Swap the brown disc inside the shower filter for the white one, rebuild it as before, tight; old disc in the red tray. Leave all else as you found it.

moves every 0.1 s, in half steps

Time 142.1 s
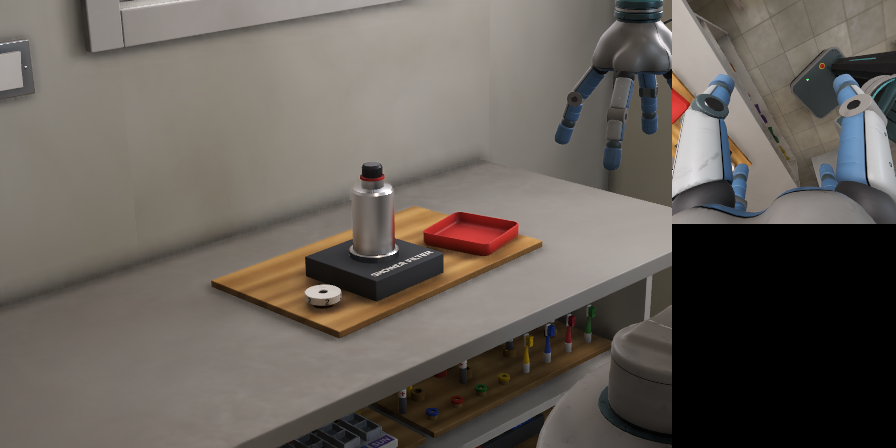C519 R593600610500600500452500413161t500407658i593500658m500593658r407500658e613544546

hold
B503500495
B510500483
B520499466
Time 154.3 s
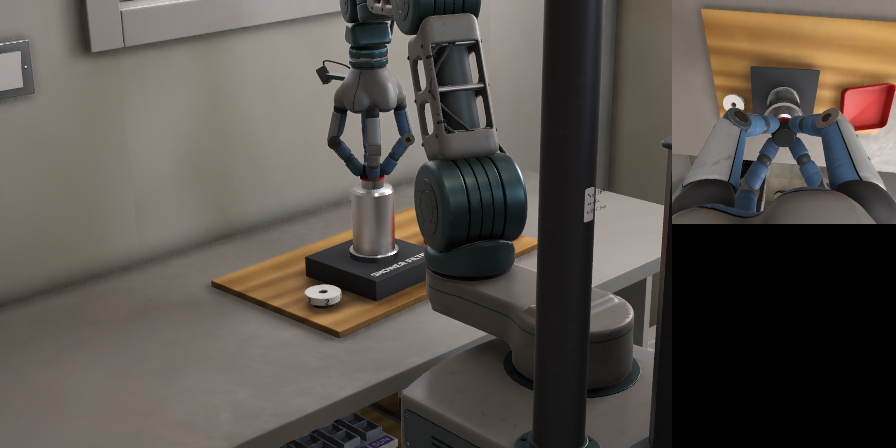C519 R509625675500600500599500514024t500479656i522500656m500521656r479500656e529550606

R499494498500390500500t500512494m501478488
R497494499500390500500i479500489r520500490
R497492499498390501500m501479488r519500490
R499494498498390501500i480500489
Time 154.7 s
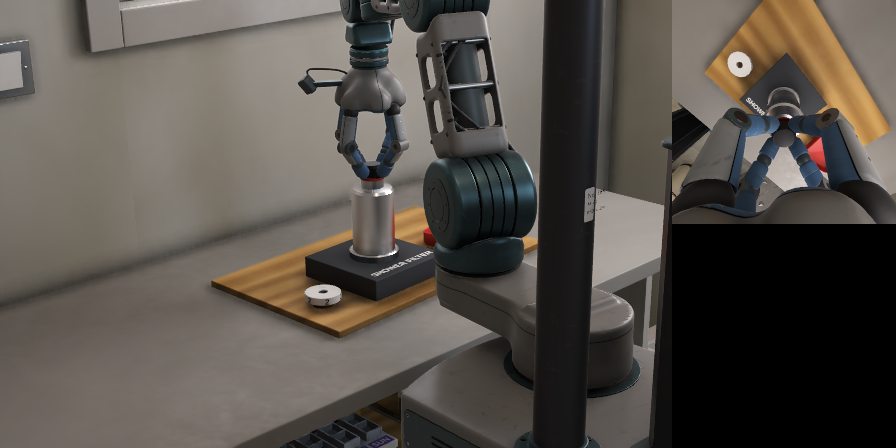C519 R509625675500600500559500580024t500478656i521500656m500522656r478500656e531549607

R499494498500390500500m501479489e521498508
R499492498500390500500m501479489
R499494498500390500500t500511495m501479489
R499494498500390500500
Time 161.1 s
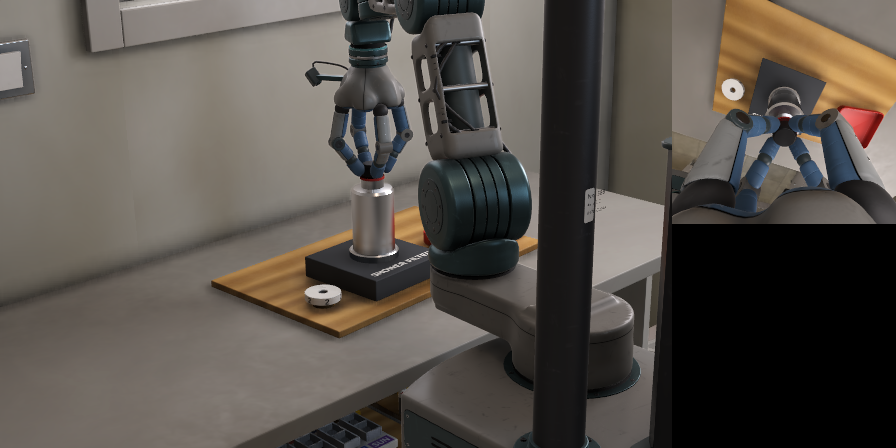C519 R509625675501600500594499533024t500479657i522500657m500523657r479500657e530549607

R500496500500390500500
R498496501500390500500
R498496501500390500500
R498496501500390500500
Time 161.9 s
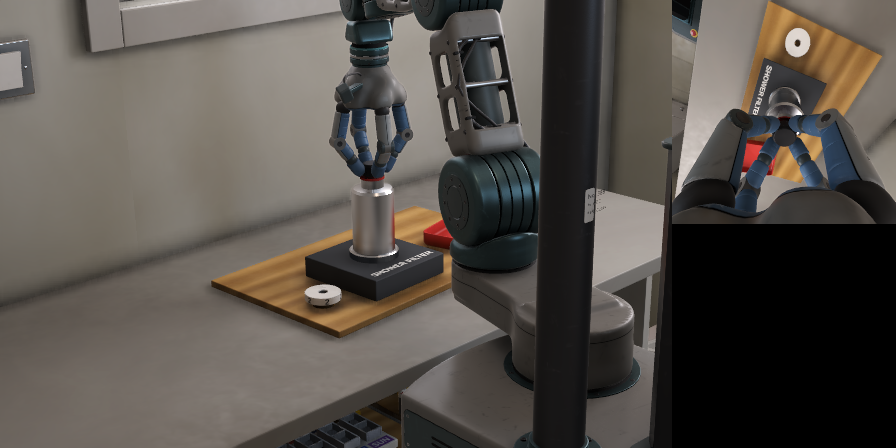C519 R509624675500600500456500590024t500479657i522500657m500522657r479500657e536549609

R497496499501390502500
R497496499500390500500
R497496499500390500500
R497496499500390500500
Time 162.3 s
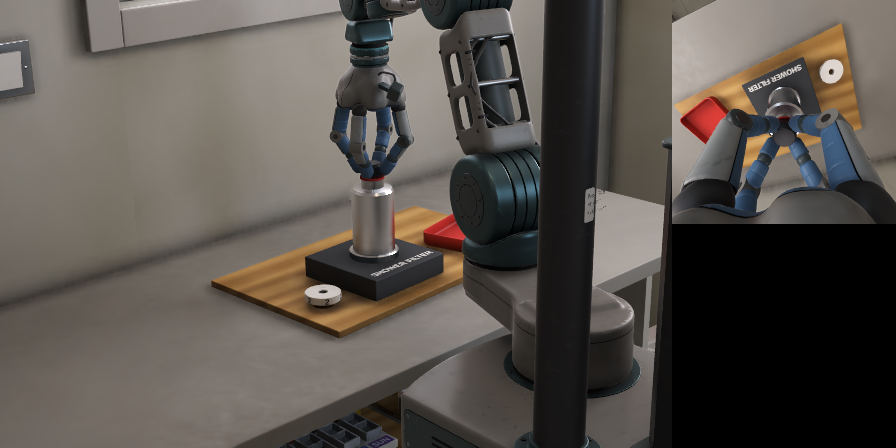C519 R509624675500600500409500540024t500479657i522500657m500522657r479500657e539549610

R497496499500388500500
R497496499500388500500
R497496499500390500500
R499496498500390500500
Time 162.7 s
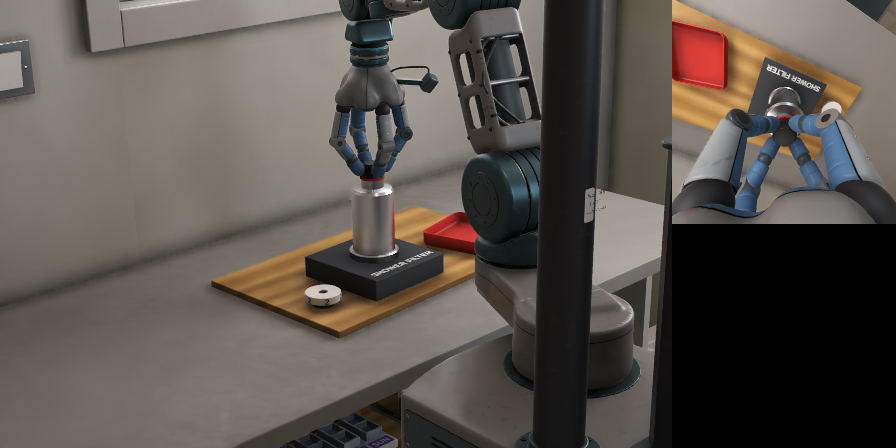C519 R509624676500600500411500454024t500479657i522500657m500522657r479500657e541549612

R499496498500390500500
R499496498500390500500
R499496498500390500500
R499496498500394500500t500511495i483500491m500483492r517500492
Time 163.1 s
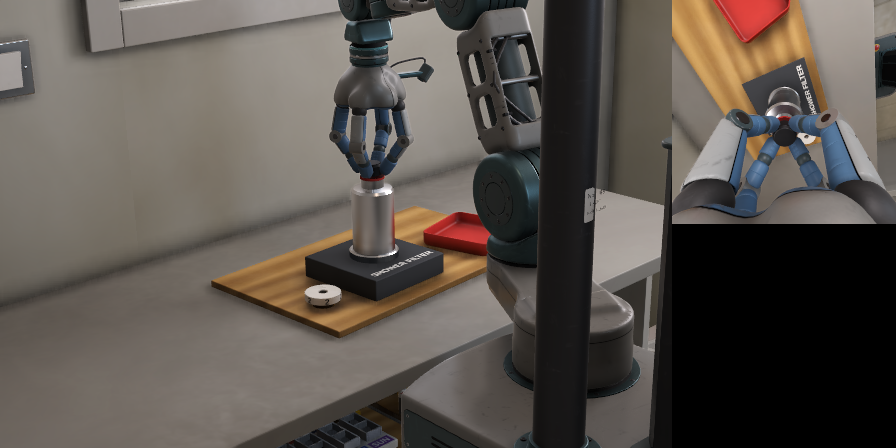C519 R509624676500600500471500404024t500479657i522500657m500522657r479500657e544550613

R499496498500420500500t500504499i494500498m500494498r506500498
R499498498500458500500t500499500i501500500m500501500r499500500
R499498498500522500500t500497500i503500500m500503500r497500500
R499498498500576500500t500495499i504500499m500505499r495500499
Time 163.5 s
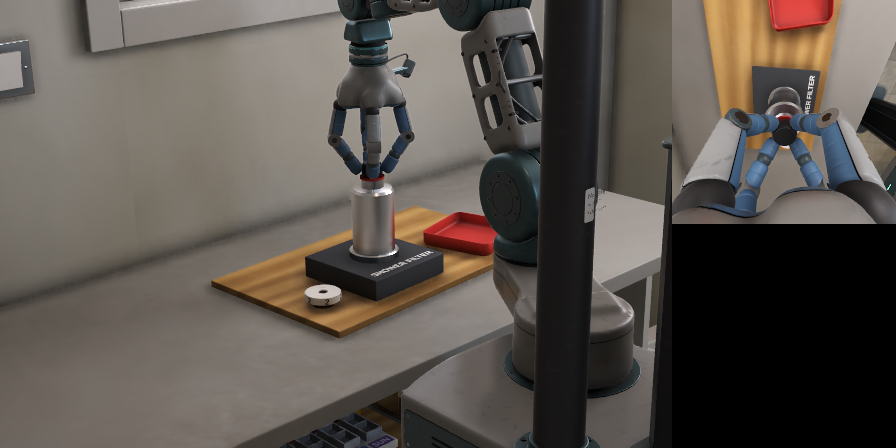C519 R509624675500600500500500400029t500476658i525500658m500525658r477500658e544550613

R500500500500604500500t500490499i509500499m500510499r490500499
R502500499500610500500t500490500i509500499m500507500r492500500
R502500499500612500500t500495500i505500500
R500500500500612500500i501500500
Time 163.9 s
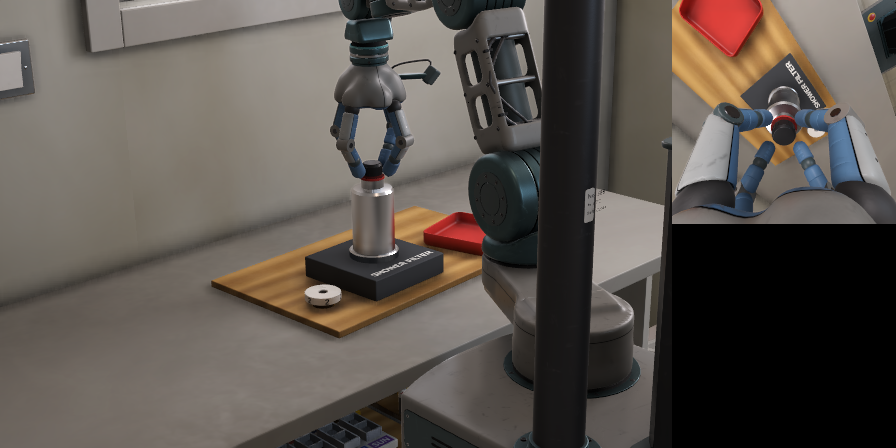C519 R509624675500600500438500422047t500467657i533500657m500532657r469500657e542549612

R500500500500610500500t500501500e493498499
R500500500500610500500
R500500500500610500500
R498500501500610500500
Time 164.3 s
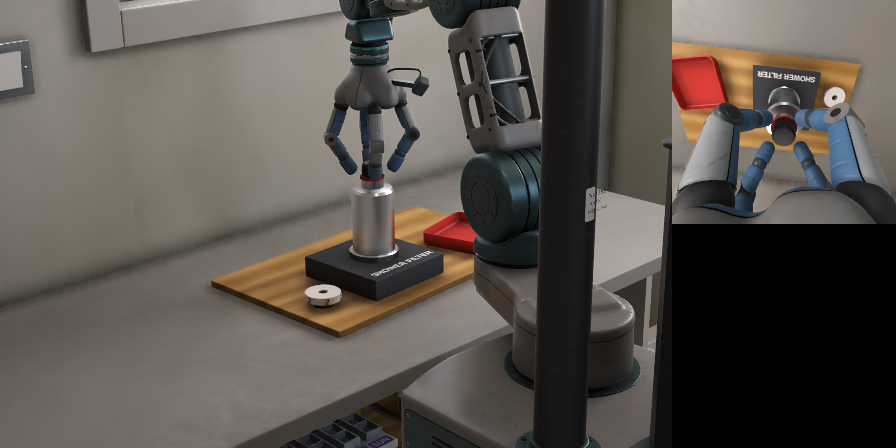C519 R509624675500600500400500500047t500467657i533500657m500532657r468500657e540549611

R500500500500610500500
R502500499500610500500
R500500500500610500500
R498500501500608500500
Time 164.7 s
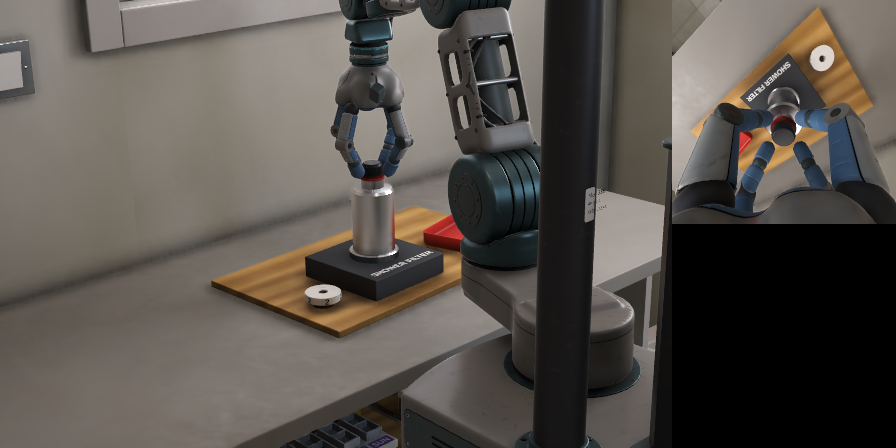C519 R509624675500600500430500572047t500467657i533500657m500532657r468500657e537548610

R500500500500608500500
R502498499500610500500
R500500500500610500500
R500500500500610500500
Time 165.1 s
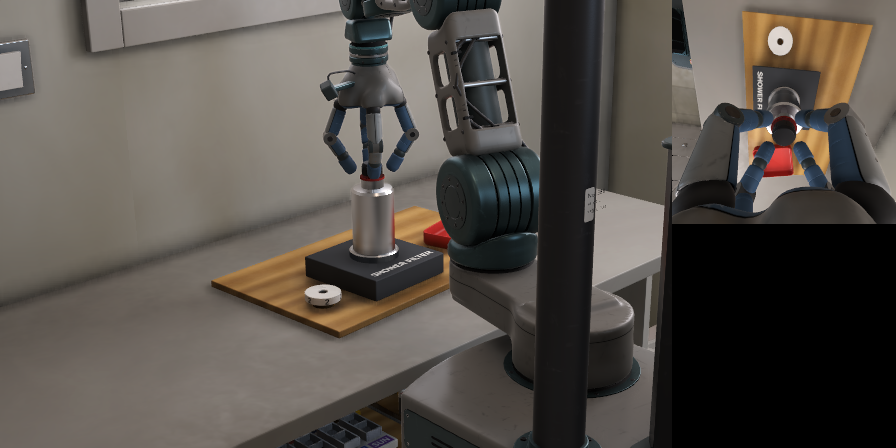C519 R509624675500600500502500600047t500467657i533500657m500532657r468500657e534549609

R500500500500610500500
R500498500500610500500
R500500500500610500500
R500500500500610500500
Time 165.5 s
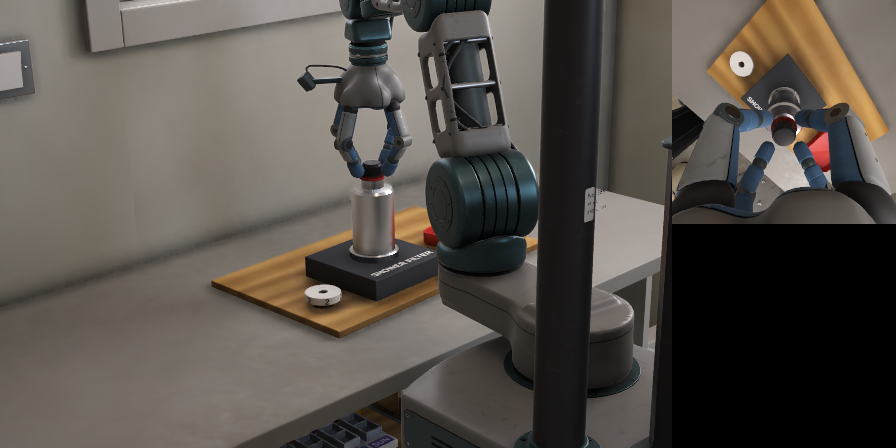C519 R509624675500600500573500568047t500467657i533500657m500532657r468500657e531549608

R500500500500610500500
R500500500500610500500
R500500500502610499500
R500500500502610499500
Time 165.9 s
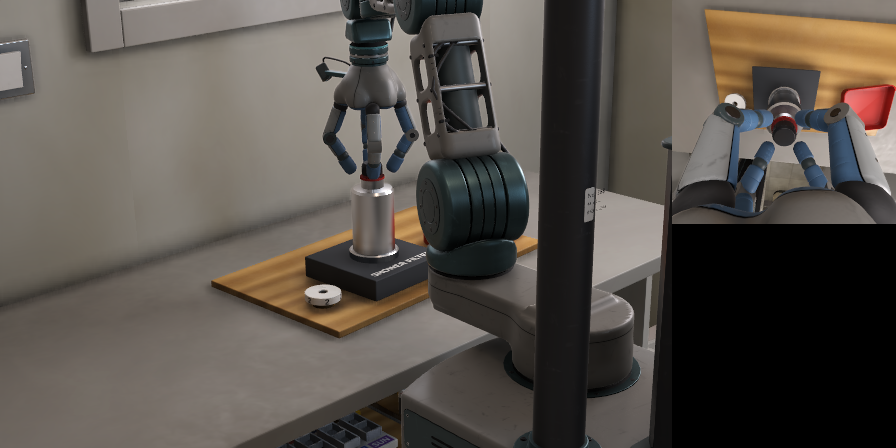C519 R509624675500600500600500495047t500467657i533500657m500532657r468500657e529550607

R499500498500610500500
R500500500500604500500t500505500i495500500m500494500r505500500
R500500500500578500500t500511500i489500500m500488500r511500500
R500500500500548500500t500511500i489500500m500488500r511500500
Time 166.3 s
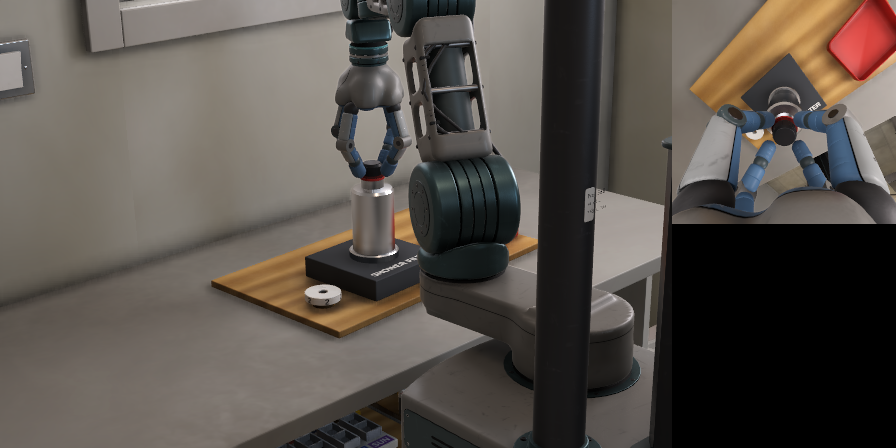C519 R509624675500600500576500435041t500470657i531500657m500530658r470500657e527550606

R500500500500524500500t500505500i495500500m500499499r504500500
Rt500502499i495500498m500494497r505500498
Rt500505496i489500494m500487493r510500494
Rt500508495i485500492m500483492r514500492
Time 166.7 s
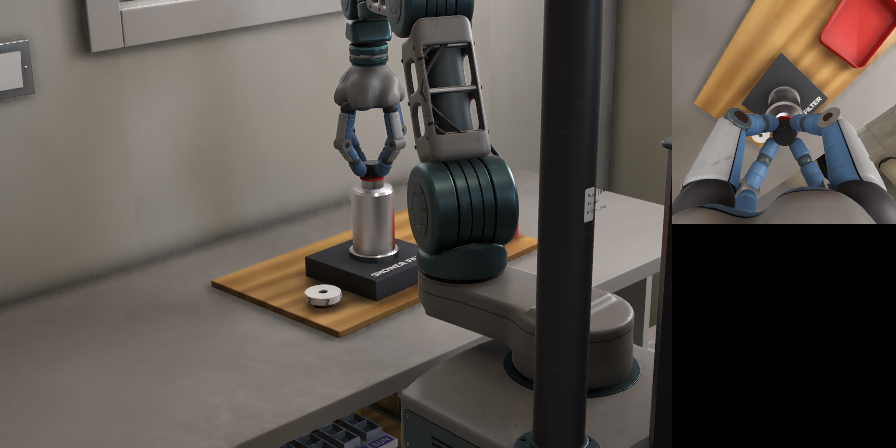C519 R509624675500600500565500424027t500477657i524500657m500523657r478500657e526550606

R500498500t500508496
Rr513500494
R500496500500492500500i485500493m500484493r514500494
R500496500500456500500t500508496m500483492r514500493
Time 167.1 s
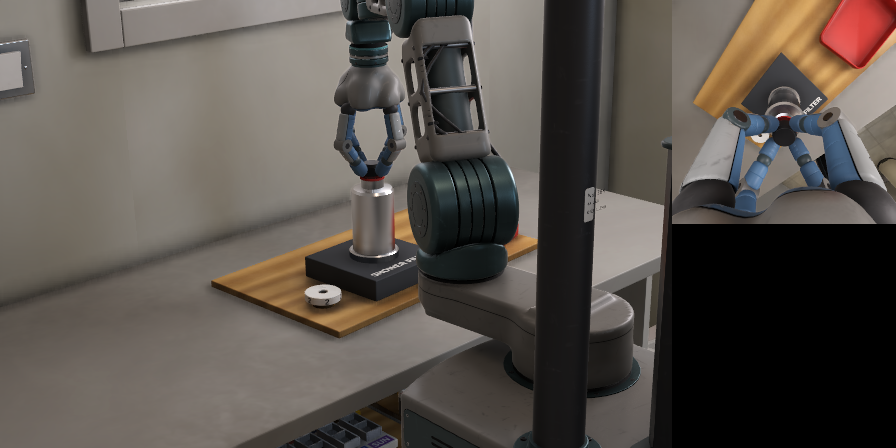C519 R509624675500600500567500426026t500478656i523500656m500522656r478500656e526550606

R500496500500416500500i484500492
R500496500501396502500t500509496i483500492m500482491r516500492
R500496500501390502500t500511495i481500490m500480490r518500491
R500496500501390502500
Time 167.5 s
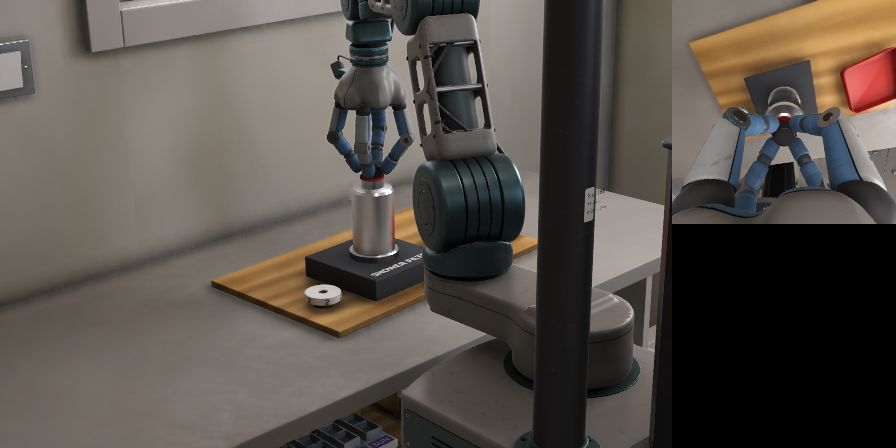C519 R509624675500600500599500484026t500478656i523500656m500522656r479500656e528550607

R498496501500390500500
R498496501500390500500
R498496501500390500500
R498496501501390502500
